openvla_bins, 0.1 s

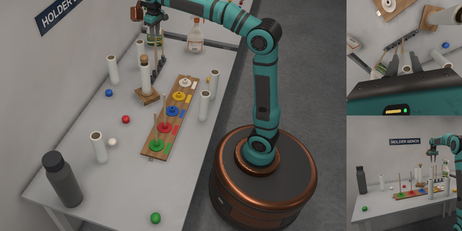R -95 -420 1531, -1 67 74, -57 60 -56, 31. Base. Camera 1145, 1 -67 -74

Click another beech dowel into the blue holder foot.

128 129 130 128 128 128 72 128 128 128
